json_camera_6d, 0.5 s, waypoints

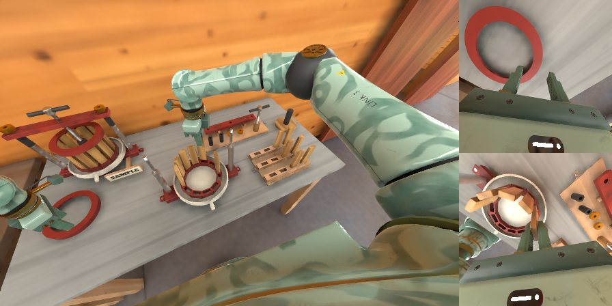R -110 -45 569, 0 62 78, 9 -78 62, 11. L -539 220 499, 0 63 77, 81 45 -37, 50. Base. Camera 1389, 0 -63 -78
{"right": {"position": [-0.110, -0.045, 0.569], "rotation": [-0.996, -0.075, 0.058, 0.094, -0.779, 0.619], "gripper": 0.011}, "left": {"position": [-0.539, 0.220, 0.499], "rotation": [0.584, -0.627, 0.515, 0.812, 0.455, -0.367], "gripper": 0.050}, "base": [0.000, 0.000, 0.000]}

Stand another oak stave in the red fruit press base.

{"right": {"position": [-0.110, -0.033, 0.585], "rotation": [-0.996, -0.074, 0.057, 0.094, -0.779, 0.619], "gripper": 0.000}, "left": {"position": [-0.539, 0.220, 0.499], "rotation": [0.584, -0.627, 0.516, 0.812, 0.455, -0.367], "gripper": 0.050}, "base": [0.000, 0.000, 0.000]}
